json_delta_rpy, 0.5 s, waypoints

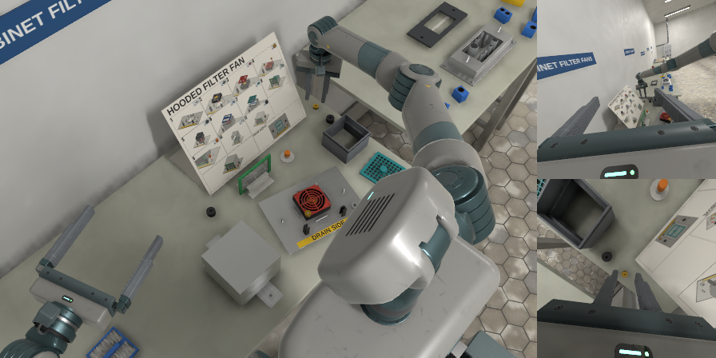R 651 -607 70, 0 2 -100, 86 52 1, 40. L 479 153 478, 37 -93 -7, -93 -36 -9, 128. Camera 16 247 1273, 37 -37 -85, -72 -70 -1

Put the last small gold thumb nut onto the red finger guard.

{"right": {"position": {"x": 5.7, "y": -13.2, "z": -55.9}, "rotation": {"roll": -1.0, "pitch": -0.1, "yaw": 0.7}}, "left": {"position": {"x": -0.2, "y": 0.5, "z": 0.0}, "rotation": {"roll": -0.1, "pitch": 0.0, "yaw": 0.0}}}
